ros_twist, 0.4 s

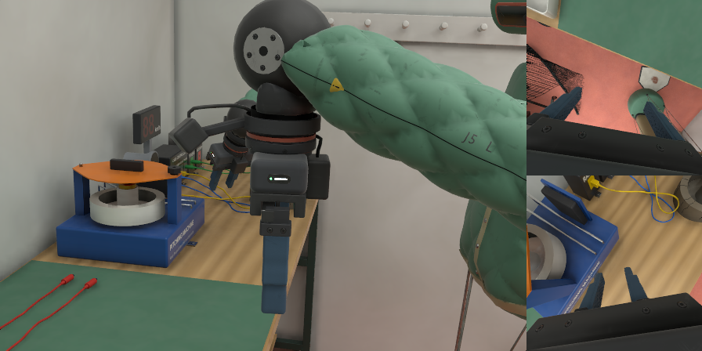R 712 -267 154, 31 -41 -86, -80 -60 0, 37. L 562 629 331, 0 0 -100, 0 -100 0, 110. Base. Camera 556 1166 572, 4 -96 -26, -100 -5 3

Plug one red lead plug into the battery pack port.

right_twist: {linear: {x: 0.069, y: 0.271, z: -0.034}, angular: {x: 0.02, y: 0.01, z: -0.46}}
right_gripper: {position: 0.037}
left_twist: {linear: {x: 0.000, y: 0.000, z: 0.000}, angular: {x: 0.00, y: 0.00, z: 0.00}}
left_gripper: {position: 0.110}
cmd_vel: {linear: {x: 0.000, y: 0.000}, angular: {z: 0.000}}
